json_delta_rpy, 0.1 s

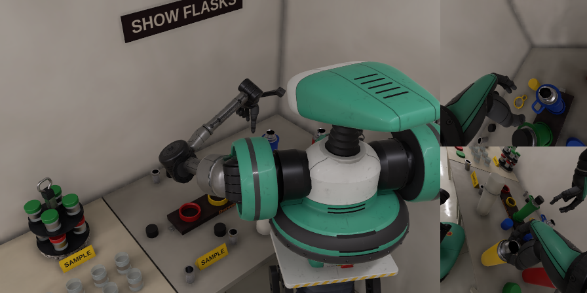R 349 -103 185, -1 1 -100, 31 95 1, 27, tips 14 25 124, 24 66 126, 6 70 125, -9 40 59, -21 39 53. L 550 107 252, 0 -2 -100, -100 4 0, 61, tips 15 -8 125, 24 -84 125, 6 -84 125, -10 -41 66, -21 -39 60. Base. Camera -726 345 1116, 80 -7 -60, -12 -99 -3

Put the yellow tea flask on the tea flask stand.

{"right": {"position": {"x": 1.4, "y": 7.8, "z": 11.5}, "grip": 0.14}, "left": {"position": {"x": 1.1, "y": 17.7, "z": 0.7}, "rotation": {"roll": -0.1, "pitch": 0.0, "yaw": 4.0}, "grip": 0.58, "index": {"index_x": 0.0, "index_y": 1.7, "index_z": 0.0}, "middle": {"middle_x": 0.0, "middle_y": 1.8, "middle_z": 0.0}}}
